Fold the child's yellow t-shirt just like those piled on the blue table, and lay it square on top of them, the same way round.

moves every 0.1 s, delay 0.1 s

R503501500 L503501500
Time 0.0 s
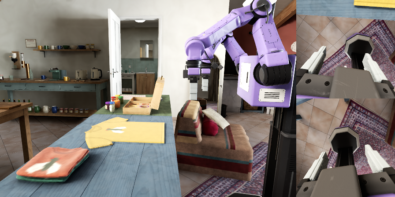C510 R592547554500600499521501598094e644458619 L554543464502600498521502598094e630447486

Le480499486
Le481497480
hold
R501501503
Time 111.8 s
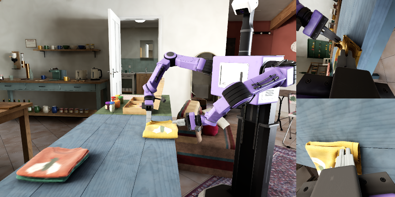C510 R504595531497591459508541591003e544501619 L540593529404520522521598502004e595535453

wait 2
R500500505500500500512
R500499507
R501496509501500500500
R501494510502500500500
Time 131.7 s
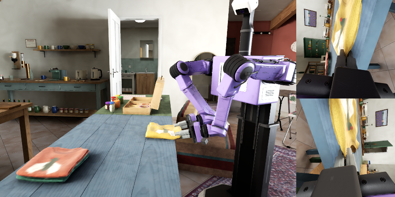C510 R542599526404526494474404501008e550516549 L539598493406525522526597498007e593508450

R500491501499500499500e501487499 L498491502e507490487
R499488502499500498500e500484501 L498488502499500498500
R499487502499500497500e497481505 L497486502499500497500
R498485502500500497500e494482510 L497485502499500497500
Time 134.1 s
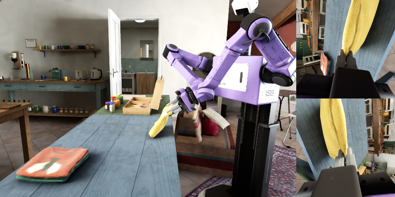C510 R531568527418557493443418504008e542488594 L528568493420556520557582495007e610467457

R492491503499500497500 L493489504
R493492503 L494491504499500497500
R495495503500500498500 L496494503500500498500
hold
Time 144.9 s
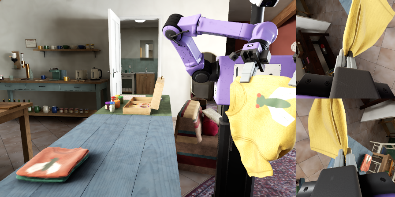C510 R580520399456576451439435454007e533466472 L600519372440575474561565545007e689450447

L489500506 B565499496
B560499496
B552499497
B541499499
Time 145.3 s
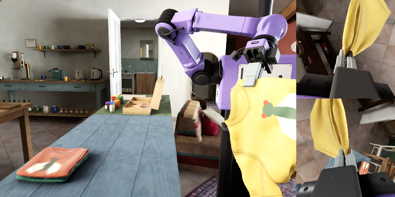C510 R570520374457576452438436455007e525467448 L589519348441576474563564544007e681450422

B527499499
B513499500
B504499498
B500499494
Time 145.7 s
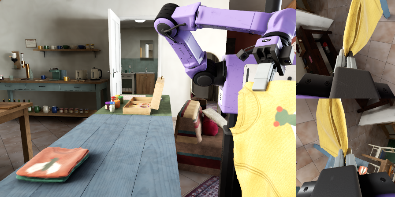C510 R568520361456576452438436455007e522467436 L588520335440576474563564544007e678450410

B500499487
B501499479
R500501500 L500502499 B502499471
B502499464
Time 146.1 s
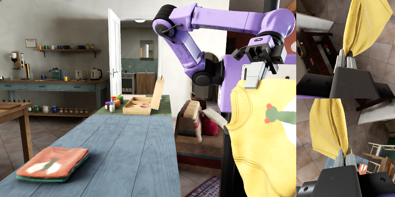C510 R565520365455576453436436457007e521467440 L583519337439576476564564542007e676450408

B502499457
L500499504 B503499450
B503499444
B503499439
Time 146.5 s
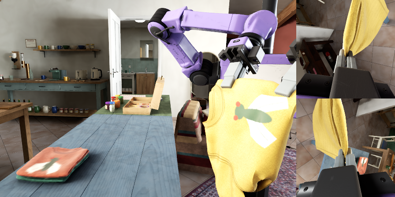C510 R552520372450576459432436465007e517467452 L567519343437576483568564534007e667450402

R499501501 L500501501 B503499435
L500500503 B504499430
B504499425
B504499420
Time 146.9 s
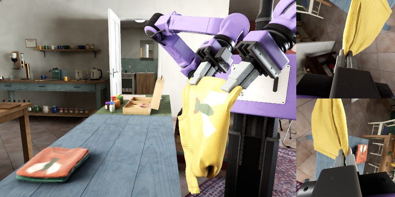C510 R534520387443576469426436478007e515467472 L543519355435576495574564521007e653450395

L501500502 B504499417
L501500502500501500500 B505499414
B505499412
B505499411
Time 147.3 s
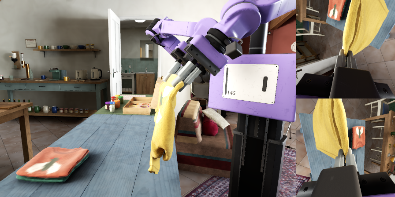C510 R516520409437576483423436496007e517467497 L518519377436576510576564504007e634450390

B505499411
B505499410
L502500501 B505498410
B504498411
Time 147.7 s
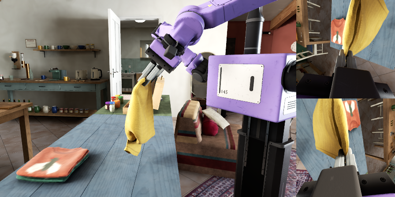C510 R503520438435576499425436515007e526467522 L496519406441576527575564484007e612450389

B504498412
B504498414
B504498416
B503498419
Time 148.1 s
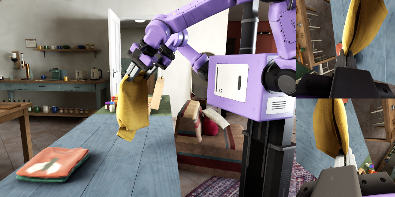C510 R497520469437576516431436533007e541467544 L483519439449576541568564466007e590450394

B503498422
B503498426
B503498432
L502500500500500501500 B503498438
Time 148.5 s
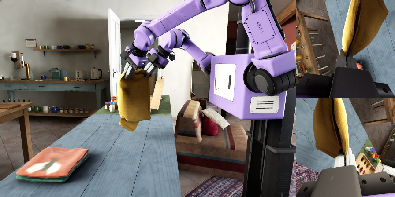C510 R499520496442576529440436548007e558467560 L478519471460576551559564451007e573450403

R502500499 L502500499 B502498444
B502498450
L502500498 B502498456
B502498462
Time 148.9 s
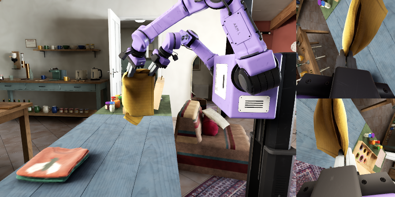C510 R504520516448576538449436557007e573467570 L480519494468576557550565442007e562450412

B501498469
R501500499 B501498475
B500498482
R501500498 L502500498 B500498489
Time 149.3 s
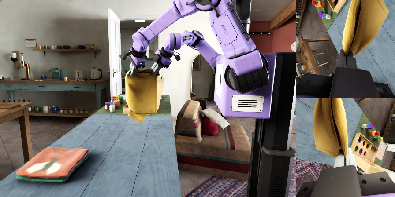C510 R509520527451576543454436562007e582467574 L482519507473576560544565438007e557450417

hold
hold
hold
hold
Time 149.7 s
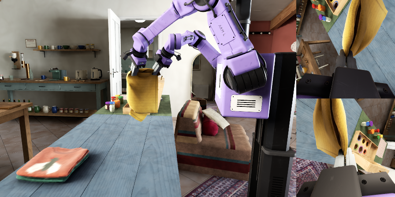C510 R510520528452576544455436562007e584467574 L483519509475576560543565437007e556450418

hold
B500500500
hold
hold
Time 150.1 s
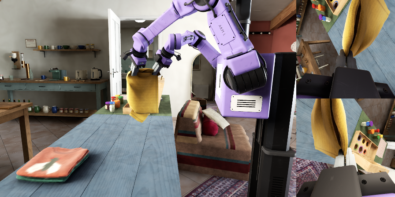C510 R510520528452576544455436562007e584467574 L483519509475576560543565437007e556450418

hold
hold
hold
hold
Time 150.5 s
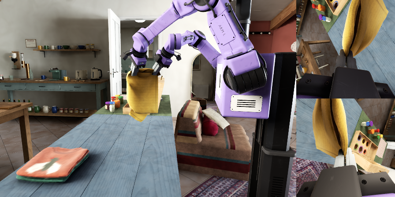C510 R510520528452576544455436562007e584467574 L483519509475576560543565437007e556450418

hold
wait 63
R503501501 L502501500
R507500503499502500500 L504501504499501499500
R512499506498504500500 L506502508498503498500
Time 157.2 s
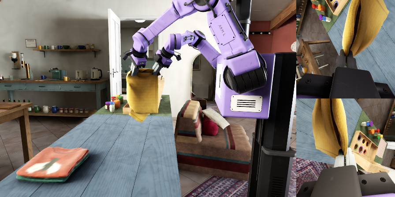C510 R510520528452576544455436562007e584467574 L483519509475576560543565437007e556450418

R516499509497507499500 L510502515497506498500
R520500511496510498500 L513502520496509498500
R523502512495512497500 L516503524495512498500
R526503513495514497500 L518503527495515497500
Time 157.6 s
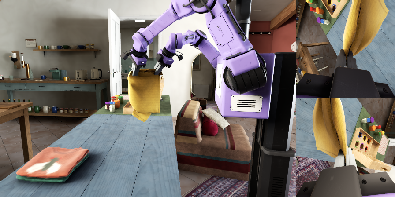C510 R513520531455577545459438566007e587466575 L485520513479577560542562434007e554451420

R528504513494516497500 L520504529494516497500
R530505513494518497500e509498503 L522505531494518497500
R531505512493519497500 L523506532493519498500
R532506511493520497500 L524507532493519498500
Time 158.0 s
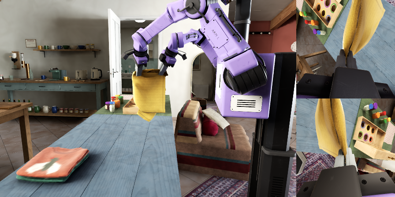C510 R521521534465581546468443576007e592464576 L490521521491582557532557424007e550455426

R531508509492520498500 L525508531493519498500
R530510507492520498500 L525510529493519498500
R528512506493519499500 L525512527493519499500
R526513505493518499500 L524513525493518499500
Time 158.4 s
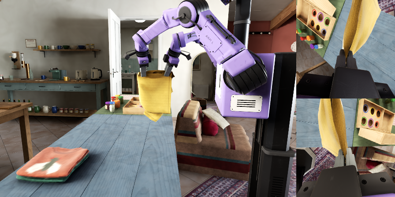C510 R530523538476586546483450585007e598463577 L497523531504586551517550415007e546460435

R523514504494516499500e501503504 L522514522494517500500
R520514503494515499500e499505505 L520514519495515500500
R517513501495513500500 L518513516496513500500
R514512500496511500500 L515513512496511500500
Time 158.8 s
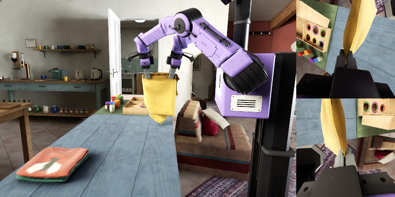C510 R537527539485589543498456590007e601463578 L503527538513589544502544410007e544467443

R510515496497507500500 L511516504e489521512
R506520492 L506521495e487515502
R503526487 L503527488
R501530483 L501530483
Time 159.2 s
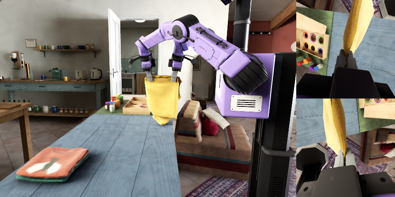C510 R540531539489590541507459591007e601463579 L506531541517591539493540409007e543471447

R500531481 L500532480
R500532479e465504486 L500532478
R500533477e462505484 L500533476
R500533474e460506480 L500533474
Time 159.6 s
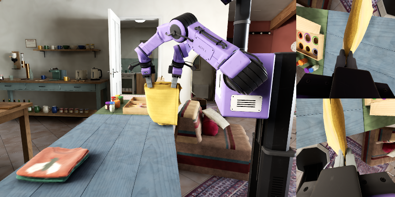C510 R540540534489590542507459591007e594462575 L506540536517590539493541409007e540470443

R499534471500500500500e458505475 L499534470501500500500
R499534468e457506470 L499534468
R499534465501500500500e456507465 L499534465502500500500
R499534463501500500500e456510461 L499534463
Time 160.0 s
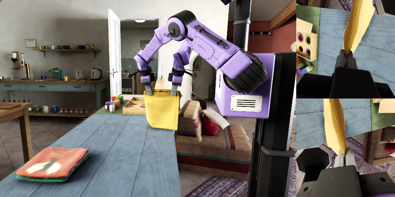C510 R539550526490590542507458591007e583463568 L505550528517590540493541409007e537470437

R498534462502500500500e456512458 L498534462502500500500
R498534461502500500500e458515456 L498535461502500500500
R498535461502500500500e460518455 L498535461503500500500
R498534462e465520457 L499533463
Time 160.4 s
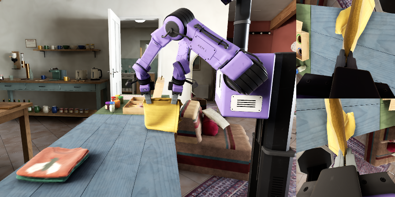C510 R538561514490589544507456590007e571464555 L504561517518589542493543410007e534470429

R499525472501500501500e474517469 L500525472
R501515483
hold
L502502499500501501500
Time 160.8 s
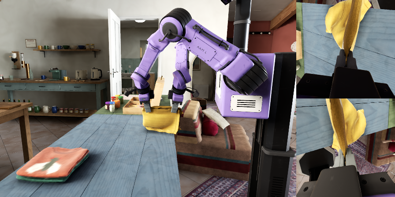C510 R537569505490588546507454589007e563468543 L504569507518588544494546411007e530472422

hold
hold
hold
hold
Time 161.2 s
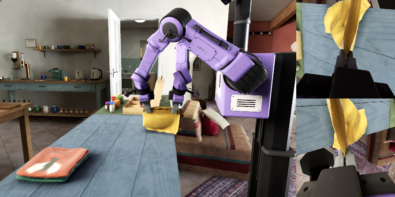C510 R538570505490588546507454589007e562469542 L504570507517588544493546411007e530472422

R501500500
L502501499
L501501498
hold
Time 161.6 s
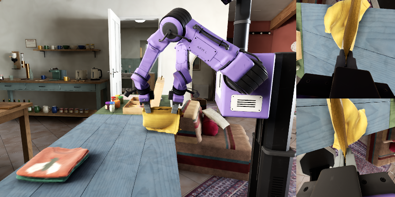C510 R537570504490588546507455589007e562469542 L504570507517588544493546411007e530472422

hold
hold
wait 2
R502495504 L502495505
R502489509 L503489509
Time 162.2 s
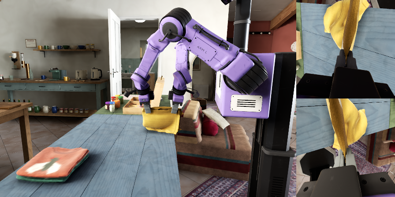C510 R537570504490588546507455589007e562469542 L504570506517588544493546411007e530472422

R503482515 L503481516
R504477521e515493526 L504476520
R504472526501500500500e520492530 L504472525500500500500
R504469529e523492533 L504469529501500500500
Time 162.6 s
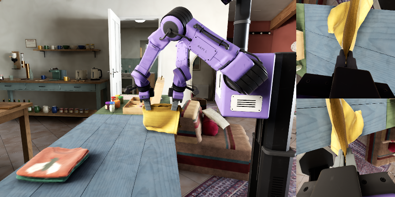C510 R538565508489588546507455589007e566466546 L504565510517588544493546411007e532471423

R504468533e527492534 L504468533
R505467535502501500500e529493535 L505467536
R505468538 L506468538501500500500
R506469539502501500500 L506469540502500500500
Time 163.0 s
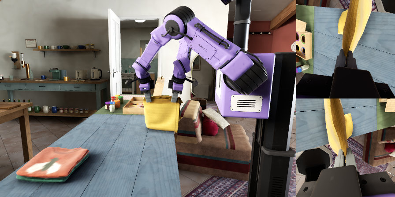C510 R538555517489588547507454589007e575462557 L504556519517588544493546412007e534469428

R505471540502500500500 L505471540
R505474539e529503531 L505474539502500500500
R505477536503500500500e525506528 L505477536502500500500
R505481534 L505480533502500500500
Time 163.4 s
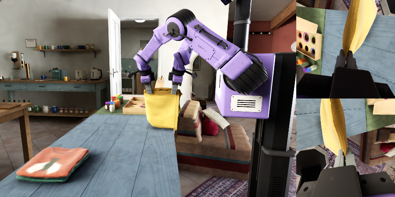C510 R539546529489587548507453588007e586461567 L506546531518587546493547412007e537470436

R504484529 L505484529503500500500
R503487524502501499500 L504487524
R503492516
L503496508
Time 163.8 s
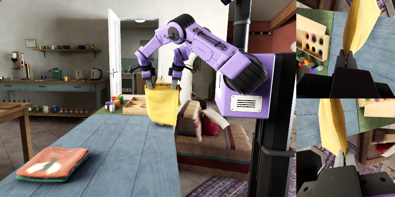C510 R540541539490586549507451587007e594462575 L506541541518586547493549413007e538472442

R502499504501500500500
hold
hold
hold
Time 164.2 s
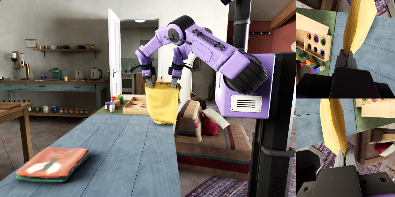C510 R540540541490586550507450587007e596462576 L507540543518586548494550414007e538473444

hold
R501500499
R501499497 L501501498
hold
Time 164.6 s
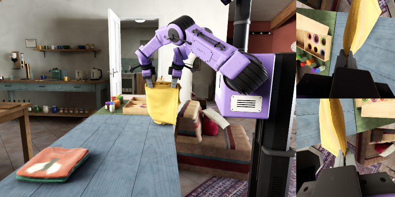C510 R540540541490586550507450586007e596462576 L507540543518586548494550414007e538473444

hold
R502500498
R502500499
hold
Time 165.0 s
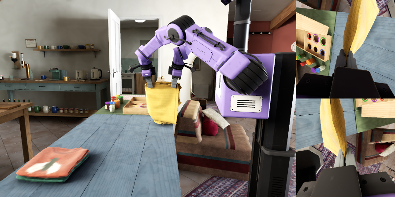C510 R540539541490586550507450586007e596462575 L507540543518586548494550414007e538473443

hold
hold
hold
hold
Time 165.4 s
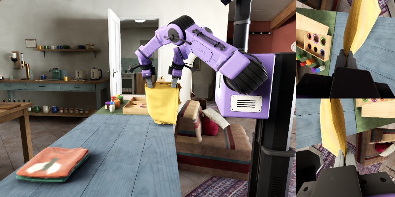C510 R540539540490586550507450586007e596462575 L507540543518586548494550414007e538473444

hold
hold
R501504494501500500500 L502504494
R501508489 L501508488501501500500
